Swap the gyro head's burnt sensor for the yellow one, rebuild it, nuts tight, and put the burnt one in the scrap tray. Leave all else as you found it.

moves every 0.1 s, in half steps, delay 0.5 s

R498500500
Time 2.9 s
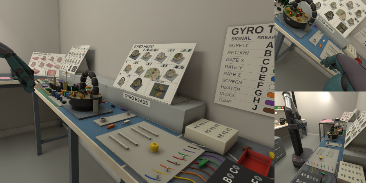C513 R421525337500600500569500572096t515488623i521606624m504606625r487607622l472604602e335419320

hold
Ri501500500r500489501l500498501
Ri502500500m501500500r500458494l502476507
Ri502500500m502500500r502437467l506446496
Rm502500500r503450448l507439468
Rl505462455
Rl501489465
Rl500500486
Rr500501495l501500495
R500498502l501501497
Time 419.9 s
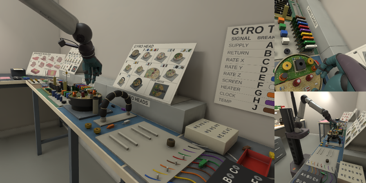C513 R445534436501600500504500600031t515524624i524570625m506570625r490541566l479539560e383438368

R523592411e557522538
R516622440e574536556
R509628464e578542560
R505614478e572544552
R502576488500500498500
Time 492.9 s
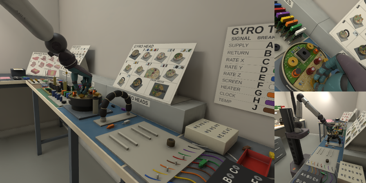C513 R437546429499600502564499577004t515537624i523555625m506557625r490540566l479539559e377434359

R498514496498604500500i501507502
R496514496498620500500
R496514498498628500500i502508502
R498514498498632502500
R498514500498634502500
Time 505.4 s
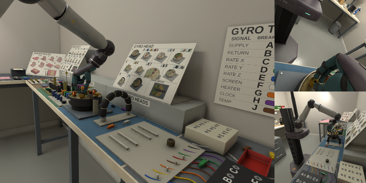C513 R437546430499600501406500467004t515537624i524557625m506556625r490540566l479539559e412454381

R502512494498634500500i500503502
R502512494498636498500m500502501
R502512494498636498500i500504501
R502512494498636498500i500505501
R500512492498634500500i500506501
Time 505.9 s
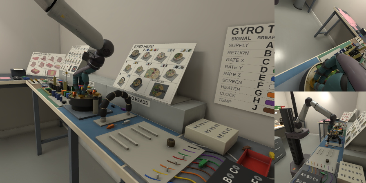C513 R437546430499600501409499541003t515537624i524554625m506555625r490540566l479539559e408449375

R500512492500628500500
R500512492500608500500i501506502e438484484
R498512492498584498500i501506502m501503502
R498514494496568500500
R498514494496560500500i501506502
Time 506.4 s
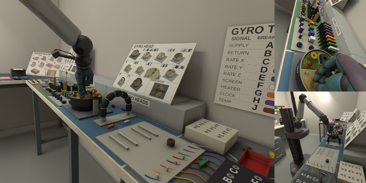C513 R437546430500600500485500599002t515537624i523554625m506555625r490540566l479539559e395438362

R498516496498560500500
R498516496498560500500e402528565
R498516496498560500500e390540573
R498516496496560500500e384556577
R496516496496562500500i502507503e376572584
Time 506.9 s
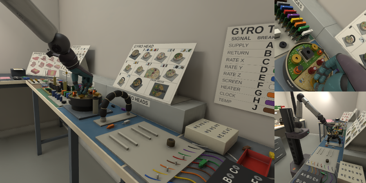C513 R437546429500600501553500585004t515537624i523556625m506556625r490540566l479539559e381434358

R496516496496576502500e369596592
R496514496498594502500m500503502e363628604
R496516496498612502500i502509502e375660614
R496516498498624500500
R498516498498630500500
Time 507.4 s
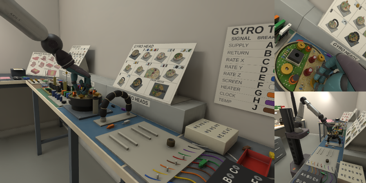C513 R437546429500600501584499554003t515537624i523555625m506556625r490540566l479539559e360440370

R498514500498634502500
R500514500498634502500m500501502
R500514500498634502500
R500514500498634502500e602568575
R500514500500634502500i501508503e614552563
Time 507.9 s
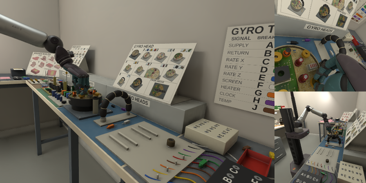C513 R436546430500600501598500482004t515537624i524556625m507557625r490540566l479539559e334466391

R500496500500606502500m499502502e599514537
R502468500500562502500i501509503e566472508
R502456498i502509502
R502460496502508498500i500500499m500500499
R500482496i499494498m501499498
